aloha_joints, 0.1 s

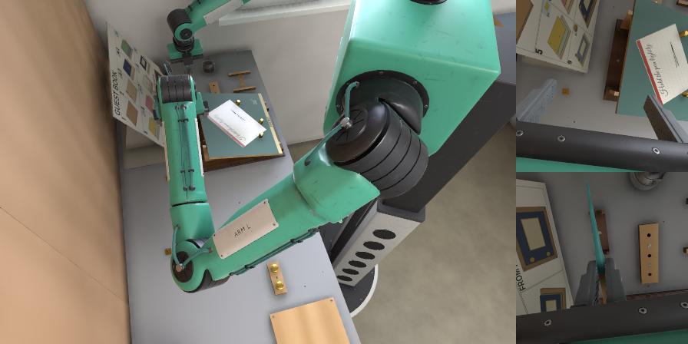R joints 58 41 -83 78 61 -73 99, 639 -317 119, 6 -12 -99, -84 -54 1, 9. L joints 38 23 -55 112 45 -86 5, 515 2 257, 21 -37 -91, -87 -50 1, 110. Torso joints 855. Base. Camera 178 578 1019, 10 -52 -85, -97 -26 4
[0.663, 0.404, -0.967, 1.957, 0.781, -1.501, 0.094, 1.00, 1.016, 0.715, -1.447, 1.364, 1.063, -1.276, 1.731, 0.08, 0.855, 0.000, 0.000, 0.000]

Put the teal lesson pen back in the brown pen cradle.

[0.663, 0.404, -0.967, 1.958, 0.781, -1.501, 0.094, 1.00, 0.962, 0.659, -1.437, 1.227, 1.053, -1.205, 1.719, 0.00, 0.855, 0.000, 0.000, 0.000]
